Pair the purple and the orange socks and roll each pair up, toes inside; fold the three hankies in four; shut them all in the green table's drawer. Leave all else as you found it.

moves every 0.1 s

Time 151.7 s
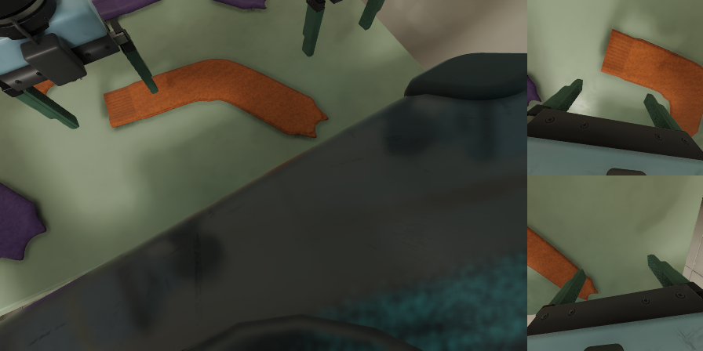C571 R522568337500600499586501551110e594491316 L436567302500600500586500551110e386521245 E469571

hold
E505491
E516468
E533436
E550401
E564375
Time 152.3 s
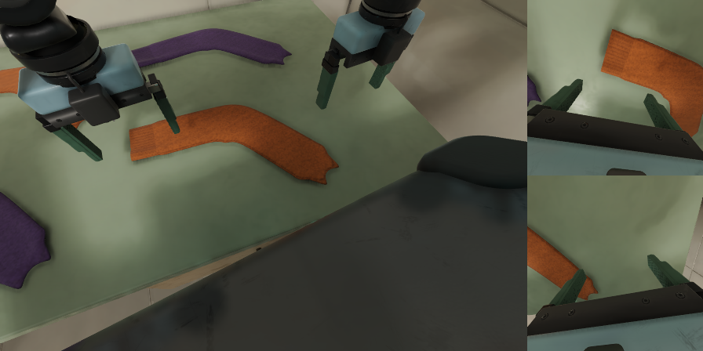C558 R534571329499600499591501541110e602494300 L444570304500600500591500541110e387524254 E476558

E571359
E572358
E566370
E554394
E536429
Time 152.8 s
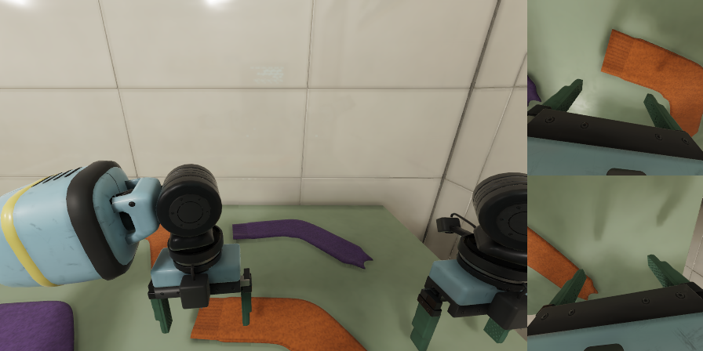C521 R563585303499600500600501508110e618508252 L470583310500600500600500508110e400538281 E495521

hold
hold
hold
hold
hold
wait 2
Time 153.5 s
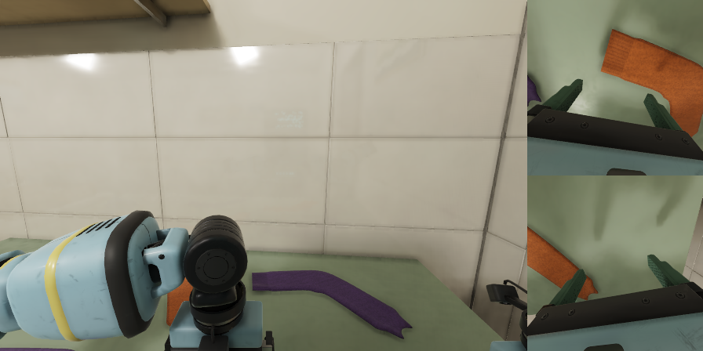C510 R570589296499600500600501498110e620512240 L478588311500600500600500498110e405542290 E500510

E509504
E532515
E565530
E599545
E624556
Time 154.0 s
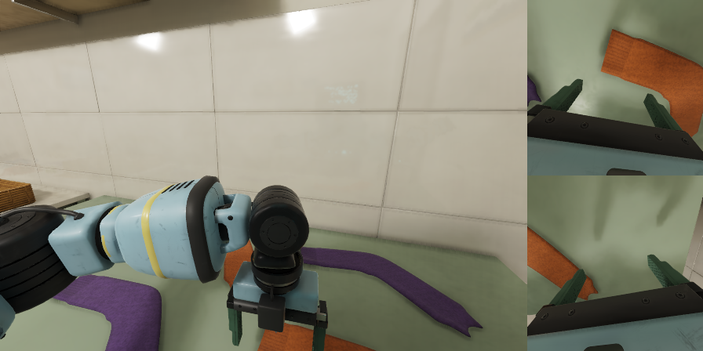C518 R586586271499600500595501470110e618509203 L503585312499600500595500470110e426539312 E516517

E636562
E634561
E616553
E586539
hold
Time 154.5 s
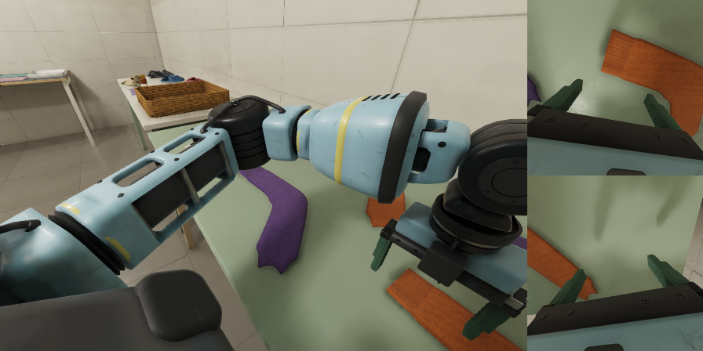C533 R595580212499600500563501422110e584503138 L548579293500600500563500422110e485533335 E550533

hold
hold
hold
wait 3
L500499500
R500497500e499496500 L500496500e500502500
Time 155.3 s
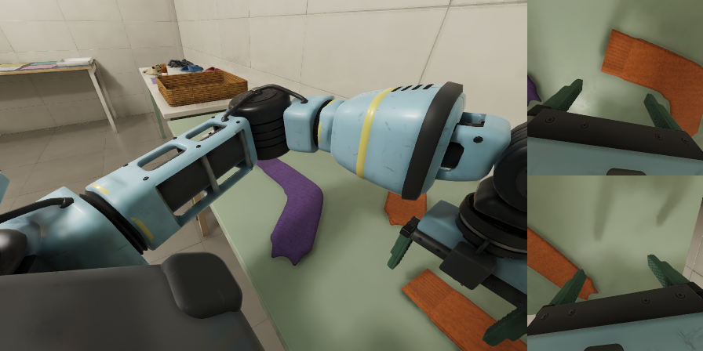C535 R593579205499600500557501418110e577502132 L553578289500600500557500418110e493532336 E555535

R500492500e498490501 L500492500e501502499
R500486500e497484501 L500488500e501499498
R500483500e497480501 L500483500e500494497
R500480500e496477501 L500479500e500490497
R500476500e495477500 L500476500e500488496
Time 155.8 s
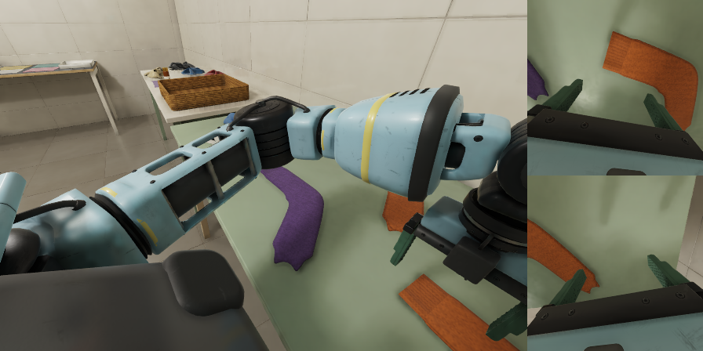C535 R595579206499600501557501418110e577500134 L554577290500600500557500418110e494536336 E555535

R500475500e495478499 L500476500e500487496
R500477500e496478500 L500478500e500486497
R500481500500500499500e497479500 L500480500500500499500e499486497
R500480500e497479500 L500480500e499485497
R500481500e498479500 L500481500e499485497
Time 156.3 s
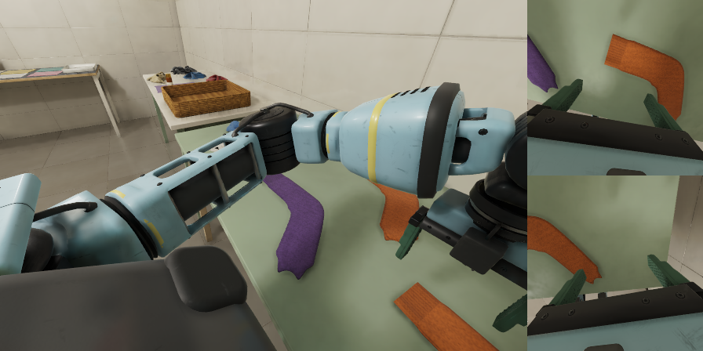C535 R597577208500600501557500418110e577500135 L557575292500600500557500418110e497540336 E555535

R500480500e498478501 L500480500e500483496
R500478500e497477501 L500478500e500482496
R500477500e496477500 L500477500501500500500e500482496
R500478500e497478500 L500478500e500482496
R500480500e497478501 L500480500e499482497
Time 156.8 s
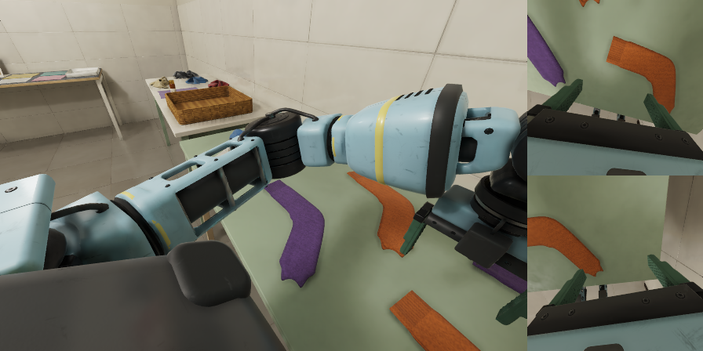C535 R600577209500600501557500418110e578499138 L559575294500600501557501418110e499542336 E555535

R500480500e497478501 L500480500e498482497
R500481500e498479500 L500481500e498483497
R500478501501500500500e497477500 L500478500e498481496
R500477500e496476500 L500477500e497479496
R500478500e496476501 L500478500500500499500e497479496
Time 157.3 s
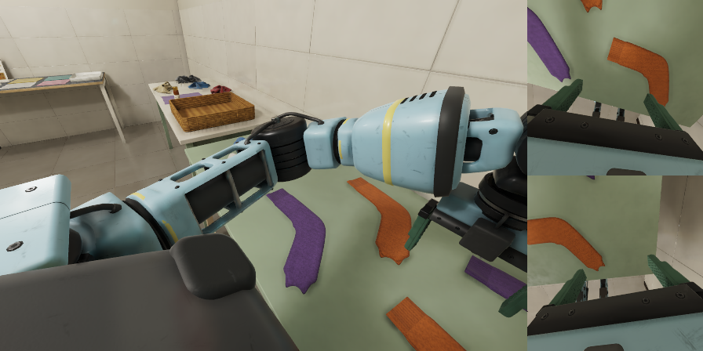C535 R604577212501600502557501418110e580499140 L563576296500600501557501418110e502544336 E555535

R500480500e496477502 L500480500e497481495
R500480500e496477502 L500481500e497481494
R499480500e496477501 L500480500e496480494
R500479500500500499500e495476501 L500479499e496479493
R500479500e495476502 L500479499e496479492
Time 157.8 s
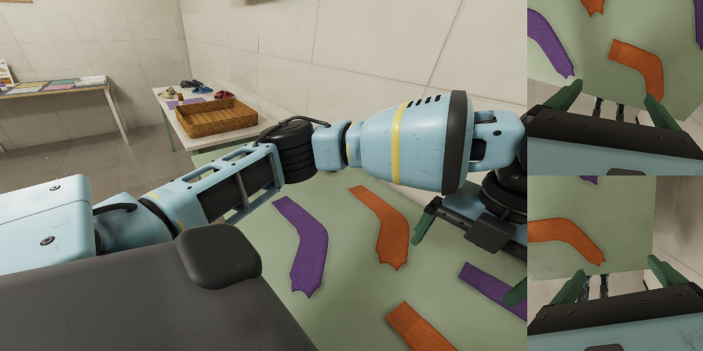C535 R609579216501600502557501418110e583500145 L568577300501600501557500418110e505546337 E555535

R500480499e495477502 L500481500e495480491
R500481500e494477503 L500481500e494481490
R500482500e494478504 L500481500e494482488
R500485500500500501500e494480505 L500485500e493484486
R500490500e494483507 L500491500500500501500e492485485
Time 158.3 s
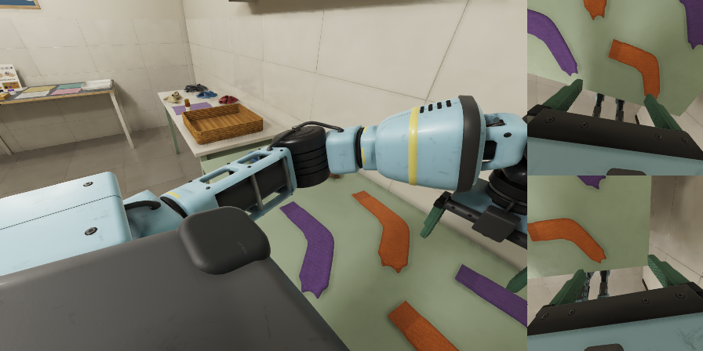C535 R618582222501600501557501418110e589501154 L578580306501600501557500418110e511549338 E555535

R500496500499500501500e497491506 Le495493488
R500502500499500501500 L501503501499500501500
R501504500 L501505501
hold
R500495500
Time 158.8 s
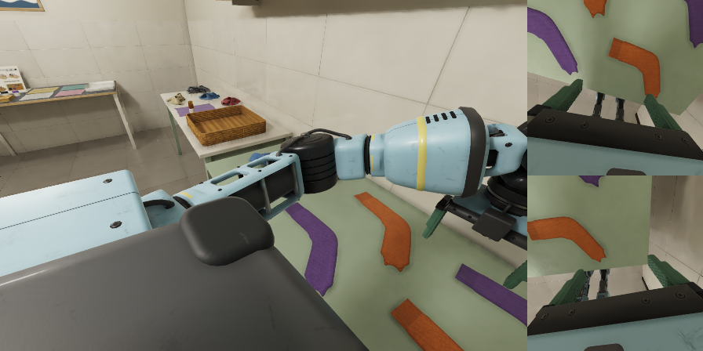C535 R623586225499600500557501418110e593503158 L582585309499600500557500418110e514552337 E555535

R498497500500500500500
E502500
R501499500 E515493
E542479
E571463
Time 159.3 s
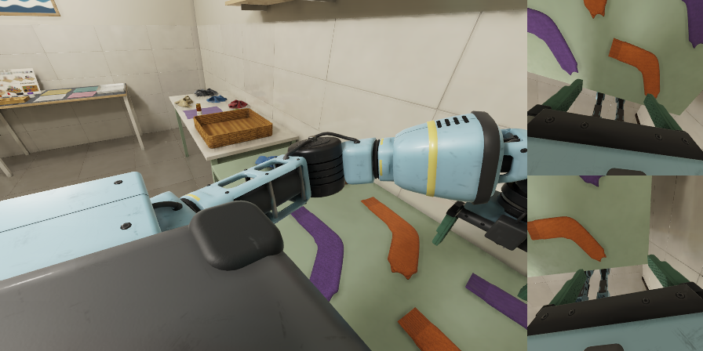C534 R622586217499600500552501415110e589503152 L587585304500600500552500414110e520552336 E558533

E588454
E583457
E557470
hold
hold
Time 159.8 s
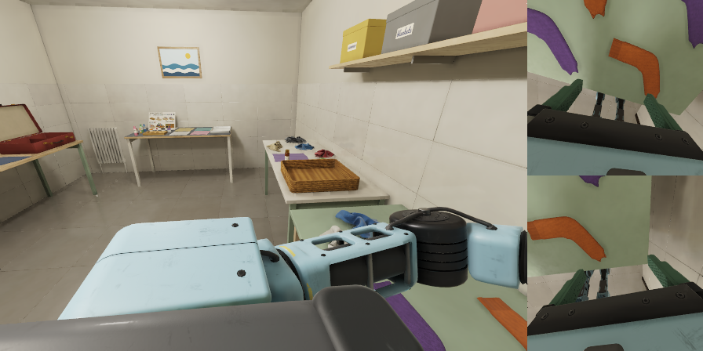C523 R610590171499600501518501402110e556507122 L607589264500600500518500402110e556556317 E579523

hold
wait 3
E499501
E484511
E455530
E422551
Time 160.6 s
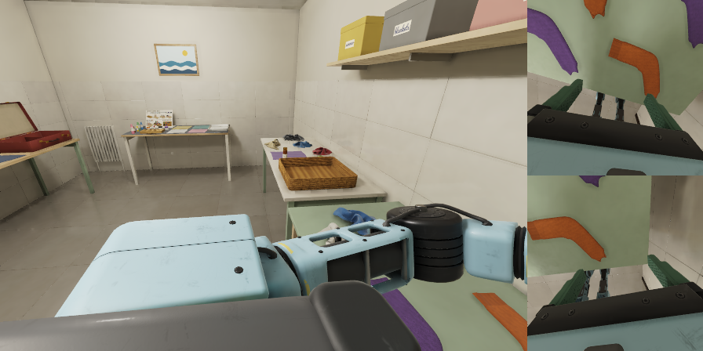C525 R612589176499600501522501402110e560507125 L605588269500600500522500402110e553555320 E576524

E398567
E391572
E404563
E435542
hold
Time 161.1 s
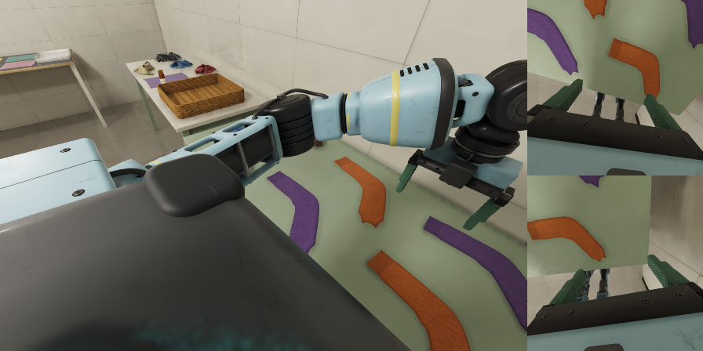C543 R622582243499600500567501426110e601500173 L571581322500600500567500426110e500548341 E548543

hold
hold
hold
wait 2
E501500
E514488
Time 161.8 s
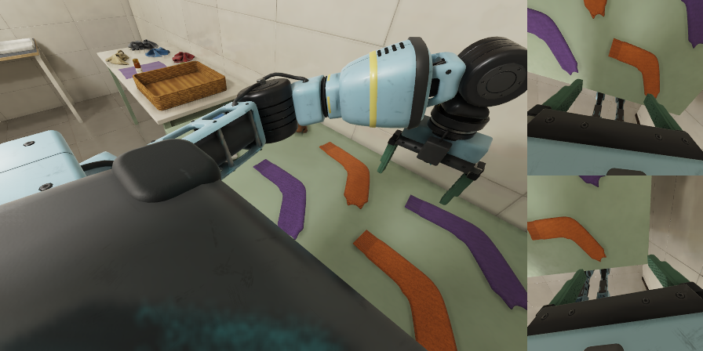C545 R621582250499600500570501429110e604499179 L567580325500600500570500429110e495548341 E545545

E542465
E575436
E601414
E609407
E597416
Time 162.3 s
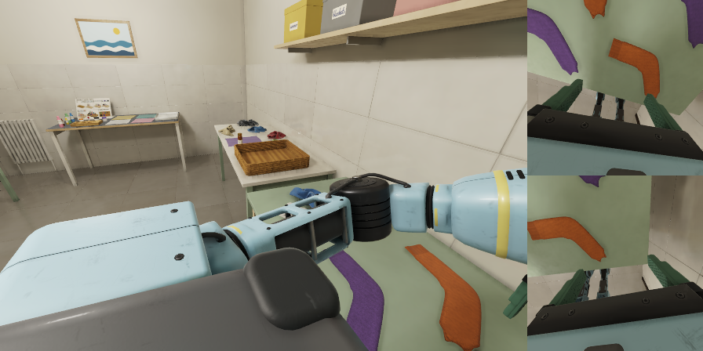C524 R617589190499600500533501406110e571507133 L600588282500600500533500406110e542556327 E570524

E568441
hold
hold
hold
hold
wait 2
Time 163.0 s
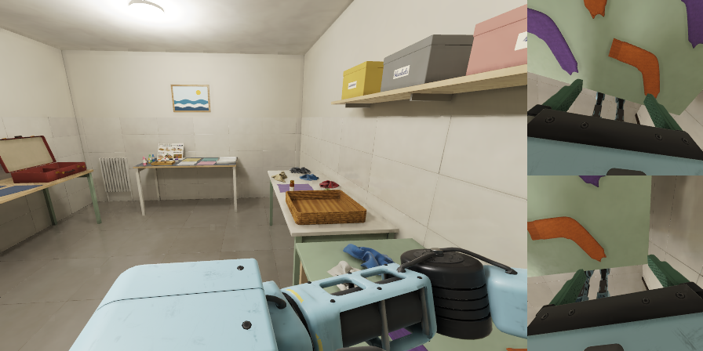C515 R608593167499600501516501401110e553510120 L608592261500600500516500401110e559559316 E580515

hold
E494501
E480501
E459502
E435503
E411504
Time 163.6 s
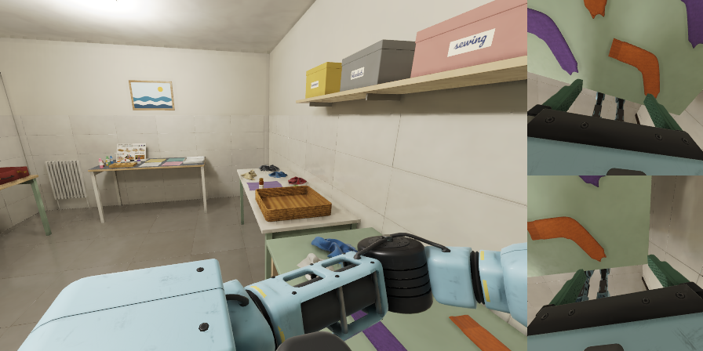C516 R616593184499600501530501404110e567510130 L602592277500600500529500404110e546559324 E572515

E388505
E368506
E351506
E337507
E327507
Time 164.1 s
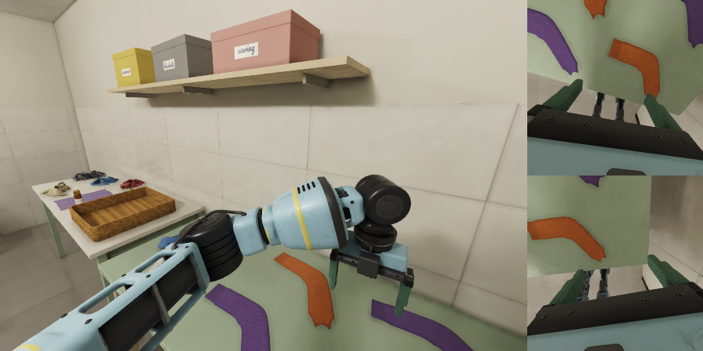C517 R614592275499600500584501446110e613510202 L543591336500600500584500446110e470558336 E532517

E319508
E316508
E316508
E320508
E329507
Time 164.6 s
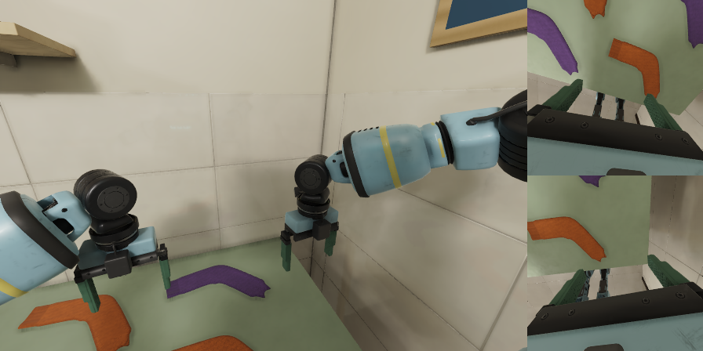C520 R520591355500600499591501541110e580509314 L429590330500600500592500540110e389557269 E475520

E341507
E356506
E374506
E395505
E418504
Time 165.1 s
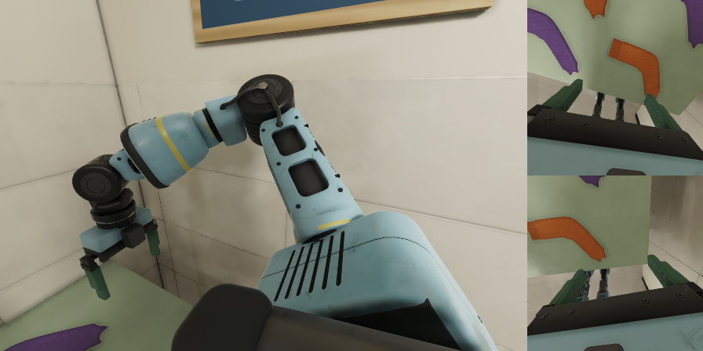C522 R418590335500600499533501594110e490508350 L374589253500600500534500594110e391556182 E429522

E443502
hold
hold
hold
hold
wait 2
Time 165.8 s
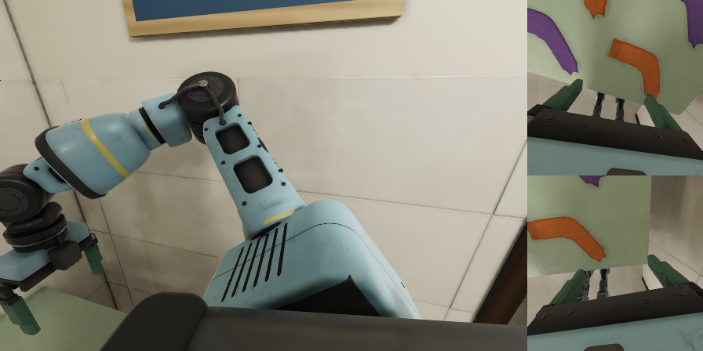C522 R403590323500600499519501598110e471508349 L371589235500600500519500598110e399556167 E420522

hold
E502501
E514502
E538505
E568509
E599514
E625517
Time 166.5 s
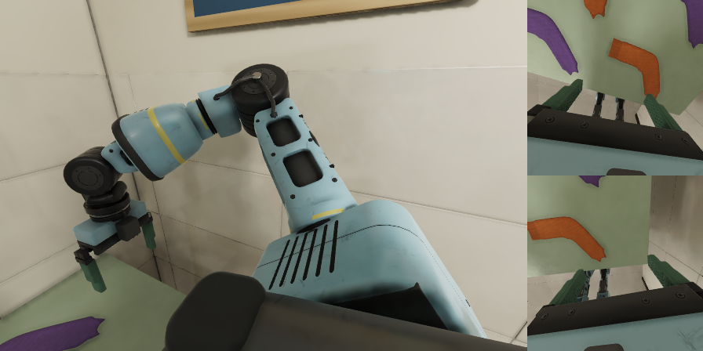C524 R428589341500600499541501591110e500507350 L377588263500600500542500591110e387556191 E434524

E645520
E658522
E665523
E662522
E651520
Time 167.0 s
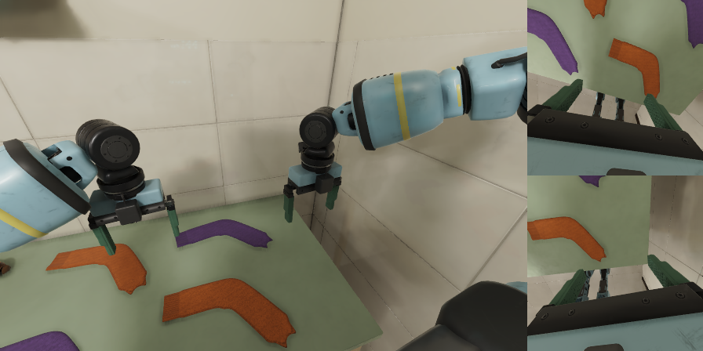C530 R521587355500600499592501539110e581505313 L431586332500600500592500539110e390553271 E476530

E634518
E609515
E579511
E547506
hold
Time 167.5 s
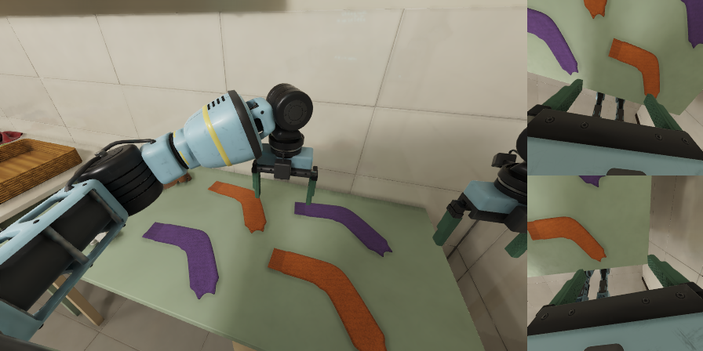C535 R592585313499600500597501476110e614503243 L506584349500600500597500476110e437551325 E513535

hold
hold
hold
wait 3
B496501500
B490502500
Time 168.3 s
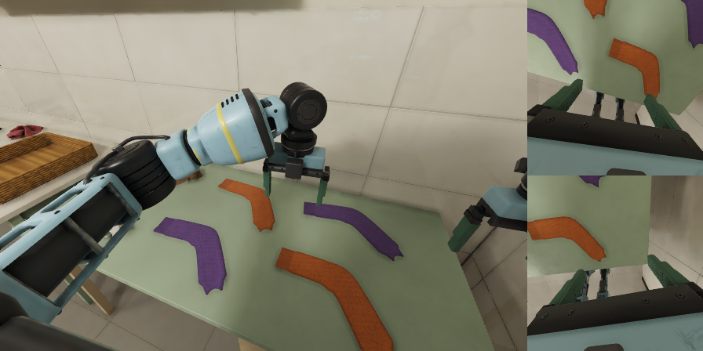C535 R595585310499600500596501473110e615503239 L510584348500600500596500473110e439551326 E515535

B483504500
B476506500
B468508500
B462510500
B456512500
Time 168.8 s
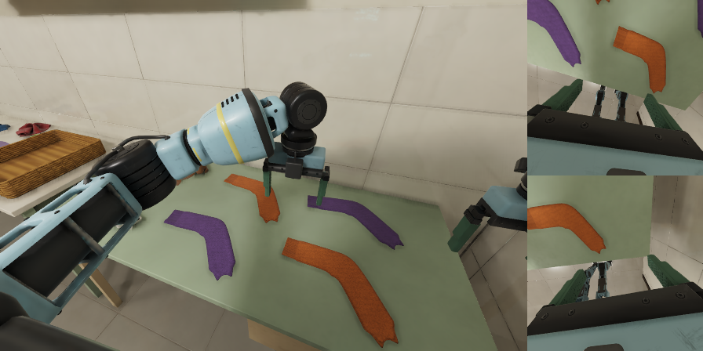C535 R595585309499600500596501473110e615503239 L510584348500600500596500473110e439551326 E515535

B451513500
B446513500
B442514500
B438516500
B435517501
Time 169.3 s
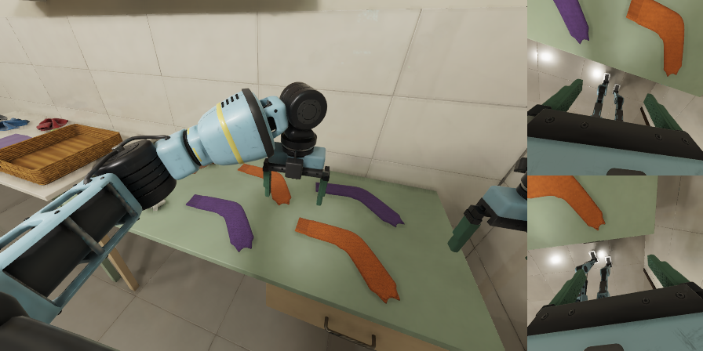C535 R595585310499600500596501473110e614503239 L509584348500600500596500473110e439551326 E515535

B433517501
B431517500
B430518500
B429518500
B430518500
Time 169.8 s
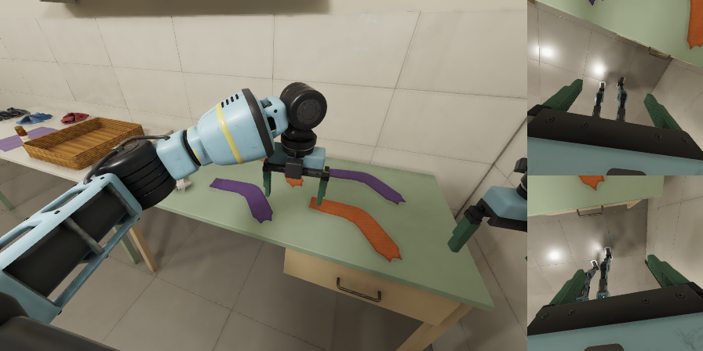C535 R595585310499600500596501473110e615503240 L510584348500600500596500473110e439551327 E515535

B430517500
B433517500
B435516500
B440515500
B444514501
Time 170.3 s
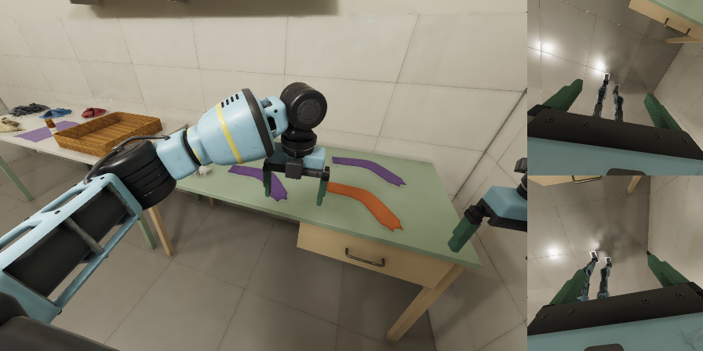C535 R595585310499600500596501473110e615503240 L510584348500600500596500473110e440551327 E515535

B448514500
B453512500
B458511500
B464509500
B471507500
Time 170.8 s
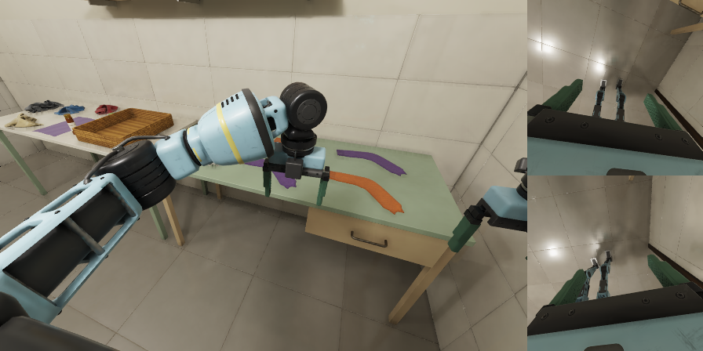C535 R595585310499600500596501473110e615503240 L510584348500600500596500473110e440551327 E515535

B478505500
B485504500
B492502500
hold
hold
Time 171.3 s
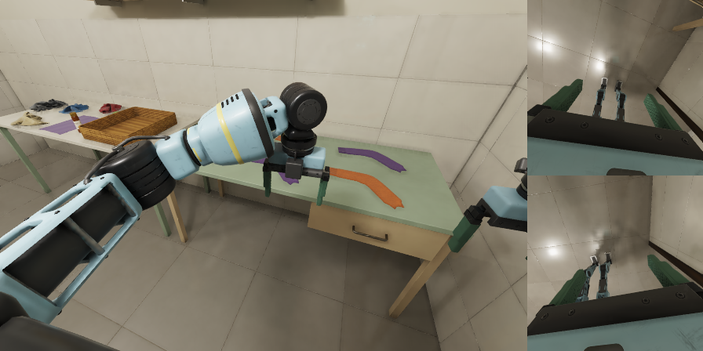C535 R595585310499600500596501473110e615503240 L510584348500600500596500473110e440551327 E515535

hold
hold
R499499499
hold
hold
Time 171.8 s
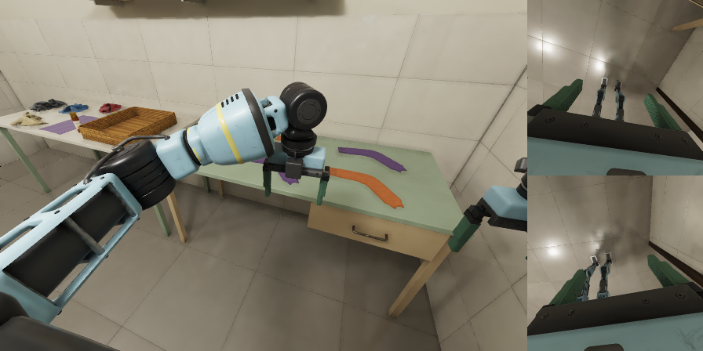C535 R595585310499600500596501473110e615503239 L510584348500600500596500473110e440551326 E515535

hold
E507498
E528492
E560483
E594474
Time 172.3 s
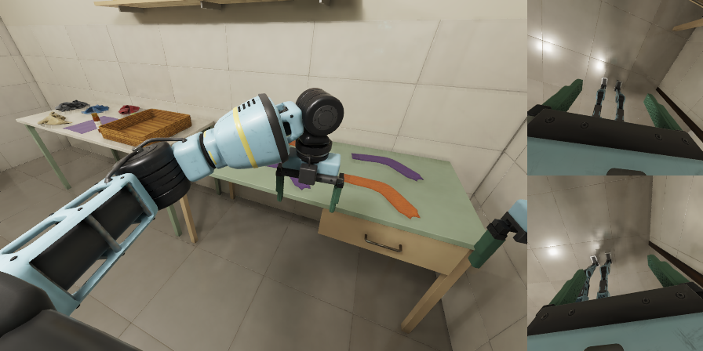C534 R602586299499600500593501464110e615503227 L521584346500600500593500464110e449552331 E521533

E622466
E639461
E642460
E631463
E607469
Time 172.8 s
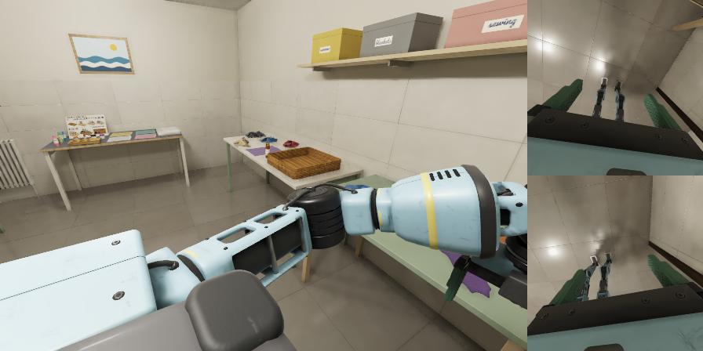C524 R622590220499600500554501416110e591507154 L584588305500600500554500416110e518556335 E556523

E573479
hold
hold
hold
hold
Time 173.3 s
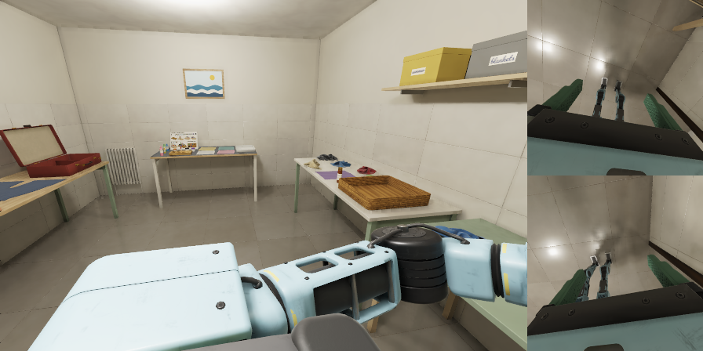C518 R613592178499600501524501403110e562509126 L604590271500600500524500403110e551558321 E575518

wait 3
B500500502
B500500507
B500500516
B500500525
B500500533
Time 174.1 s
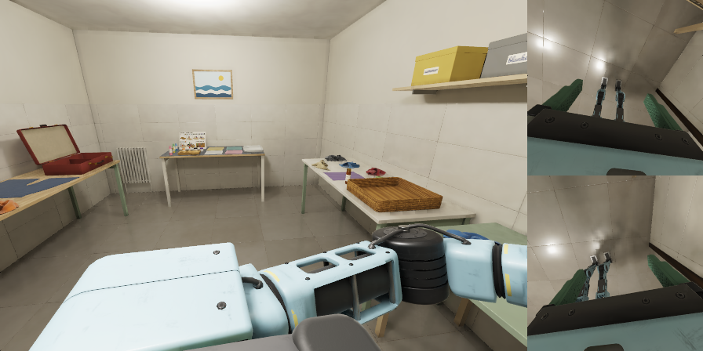C518 R613592178499600501524501403110e562509126 L604590271500600500524500403110e551558321 E575518

B500500540
B500500548
B500500555
B500500561
B500500566
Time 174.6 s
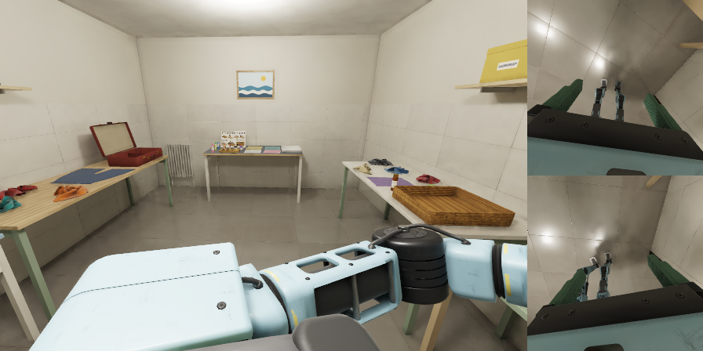C518 R613592178499600500524501403110e564509128 L604590271500600500524500403110e548558323 E575518

B500500571
B500500575
B500500578
B500500581
B500500583
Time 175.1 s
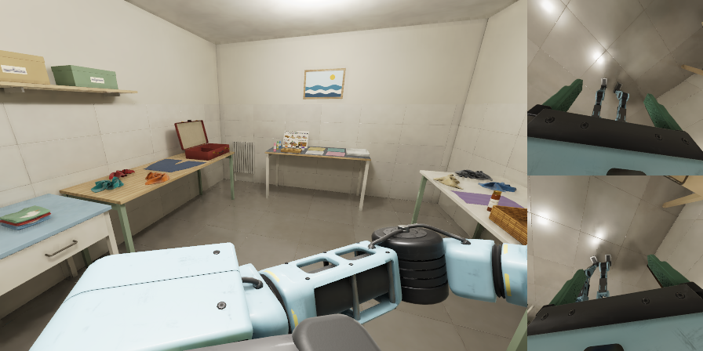C518 R613592178499600500524501403110e562509126 L604590271500600500524500403110e551558321 E575518

B500500584
B500500583
B500500582
B500500581
B500500578
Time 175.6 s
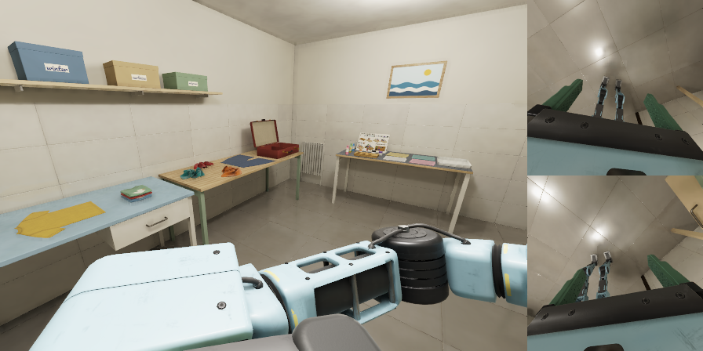C518 R613592178499600500524501403110e562509126 L604590271500600500524500403110e551558321 E575518

B500500573
B500500569
B500500564
B500500558
B500500551
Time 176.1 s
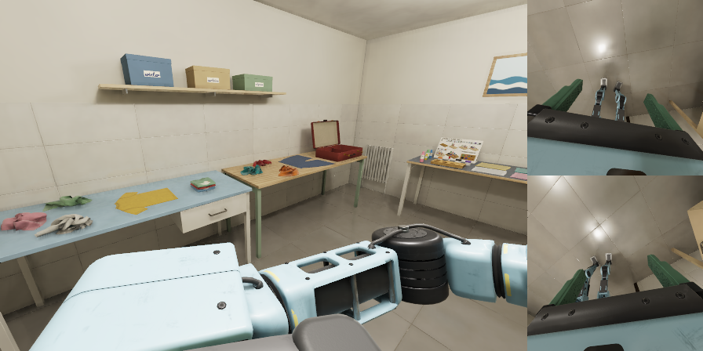C518 R613592178499600500524501403110e564509127 L604590271500600500524500403110e549558322 E575518

B500500544
B500500537
B500500529
B500500520
B500500512
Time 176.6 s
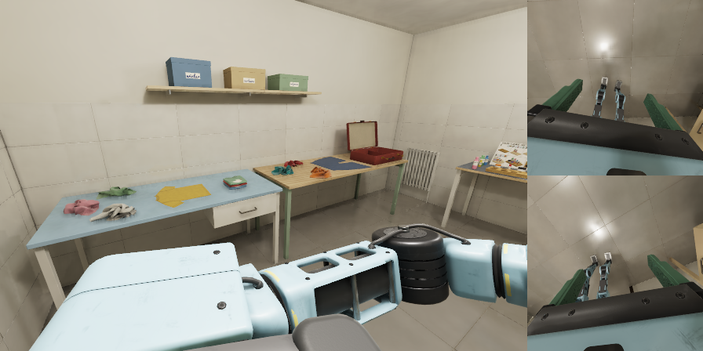C518 R613592178499600500524501403110e563509126 L604590271500600500524500403110e550558321 E575518

hold
hold
B500500500
R500503500 L500503500
R501509500500500501500e505507499 L501509500500500501500e504514501
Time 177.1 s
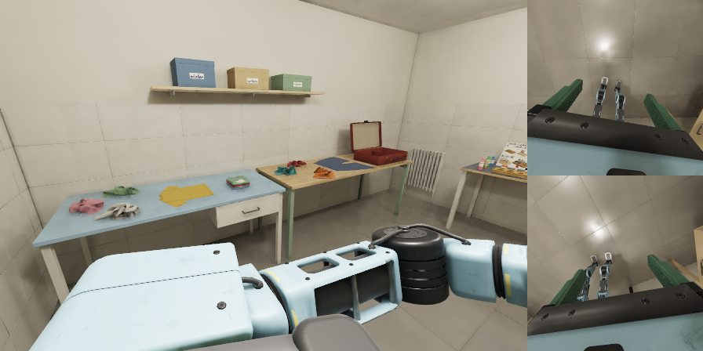C518 R613592178500600501524501403110e562509126 L604591271500600500524500403110e551558321 E575518

R501515500e508513497 L501516501e508525502
R500520500499500502500e510519495 L501521500499500502500e511533505
R501518501e507521493 L500518500e512533506
R500523500e508525493 L499523500e512537505
R500525500e506525493 L500525500e510535505
